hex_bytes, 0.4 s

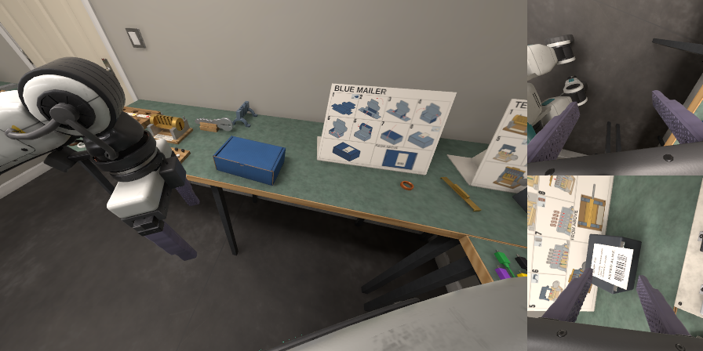R 880 361 218, 31 70 64, -18 71 -69, 68. L -150 326 184, 12 99 2, -22 1 98, 112. Base. Head -15 45. Camera 1344, 0 71 71, 100 0 0

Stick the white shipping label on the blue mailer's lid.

83B80EA8E80581981E779800800800800800800200800800800800800
